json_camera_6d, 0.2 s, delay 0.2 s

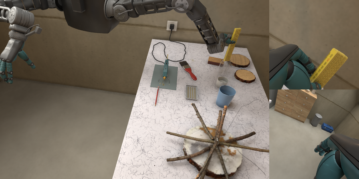R -476 -69 840, 5 78 62, -47 57 -67, 96, tips 15 -12 123, 21 106 124, 4 106 125, -13 107 122. L 618 -311 1262, 91 8 40, 22 73 -65, 10, tips 14 -31 124, 21 -57 125, 3 -56 125, -12 -56 122. Base. Camera 870, 0 -74 -67
{"right": {"position": [-0.476, -0.069, 0.840], "rotation": [0.881, 0.257, -0.398, -0.471, 0.570, -0.674], "gripper": 0.096, "thumb": [0.015, -0.012, 0.123], "index": [0.021, 0.106, 0.124], "middle": [0.004, 0.106, 0.125], "ring": [-0.013, 0.107, 0.122]}, "left": {"position": [0.618, -0.311, 1.262], "rotation": [0.343, -0.681, -0.647, 0.217, 0.728, -0.651], "gripper": 0.010, "thumb": [0.014, -0.031, 0.124], "index": [0.021, -0.057, 0.125], "middle": [0.003, -0.056, 0.125], "ring": [-0.012, -0.056, 0.122]}, "base": [0.000, 0.000, 0.000]}

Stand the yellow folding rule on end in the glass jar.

{"right": {"position": [-0.475, -0.069, 0.840], "rotation": [0.881, 0.257, -0.398, -0.470, 0.570, -0.673], "gripper": 0.096, "thumb": [0.015, -0.012, 0.123], "index": [0.021, 0.106, 0.124], "middle": [0.004, 0.106, 0.125], "ring": [-0.013, 0.107, 0.122]}, "left": {"position": [0.617, -0.282, 1.293], "rotation": [0.340, -0.692, -0.636, 0.218, 0.716, -0.663], "gripper": 0.000, "thumb": [0.014, -0.071, 0.103], "index": [0.019, -0.033, 0.113], "middle": [0.005, -0.044, 0.119], "ring": [-0.012, -0.050, 0.120]}, "base": [0.000, 0.000, 0.000]}
